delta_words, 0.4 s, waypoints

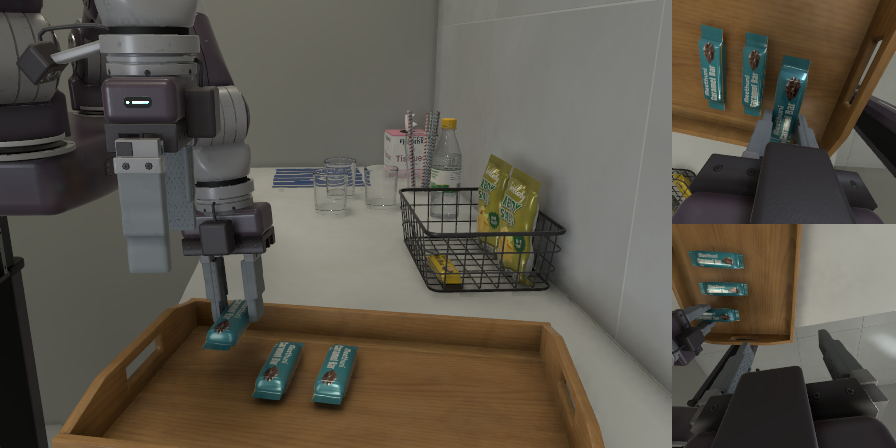R -135 145 463, 0 100 0, 5 0 -100, 94. L -115 299 660, 8 99 -6, -98 9 16, 33. Camera 369, 0 28 96, 100 0 0

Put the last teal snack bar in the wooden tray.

R right 0 L left 10 down 37 near 14 tipnear 1 close 6
